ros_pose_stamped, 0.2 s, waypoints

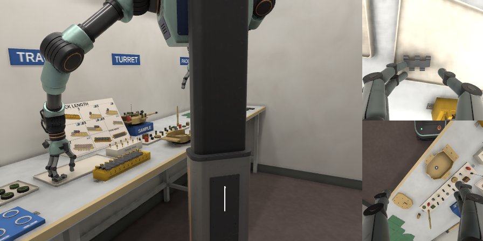R 608 -126 338, 0 0 -100, 0 100 0, 126, tips 0 -75 146, 12 74 147, -12 74 147. L 186 563 33, 6 -4 -100, 81 -58 7, 62, tips 0 40 146, 12 -40 146, -12 -38 146. Base. Camera -902 309 441, 96 -22 -20, -23 -97 -3
right_pose: {position: {x: 0.6076, y: -0.1263, z: 0.3379}, orientation: {x: 0.000, y: -1.000, z: 0.001, w: 0.001}}
right_gripper: {position: 0.1261}
right_thumb: {thumb_x: 0.0000, thumb_y: -0.0749, thumb_z: 0.1456}
right_index: {index_x: 0.0115, index_y: 0.0736, index_z: 0.1467}
right_middle: {middle_x: -0.0115, middle_y: 0.0736, middle_z: 0.1467}
left_pose: {position: {x: 0.1863, y: 0.5629, z: 0.0328}, orientation: {x: 0.890, y: 0.455, z: 0.018, w: 0.031}}
left_gripper: {position: 0.0623}
left_thumb: {thumb_x: 0.0000, thumb_y: 0.0405, thumb_z: 0.1457}
left_index: {index_x: 0.0115, index_y: -0.0396, index_z: 0.1464}
left_middle: {middle_x: -0.0115, middle_y: -0.0384, middle_z: 0.1465}
base: {forward: 0.0000, left: 0.0000, turn_left: 0.000}

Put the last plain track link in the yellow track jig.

right_pose: {position: {x: 0.6077, y: -0.1261, z: 0.3379}, orientation: {x: 0.000, y: -1.000, z: 0.000, w: 0.001}}
left_pose: {position: {x: 0.1906, y: 0.5595, z: 0.0335}, orientation: {x: 0.890, y: 0.455, z: 0.018, w: 0.032}}
left_gripper: {position: 0.0616}
left_thumb: {thumb_x: 0.0000, thumb_y: 0.0402, thumb_z: 0.1457}
left_index: {index_x: 0.0115, index_y: -0.0391, index_z: 0.1464}
left_middle: {middle_x: -0.0115, middle_y: -0.0382, middle_z: 0.1466}
base: {forward: 0.0000, left: -0.0001, turn_left: 0.000}
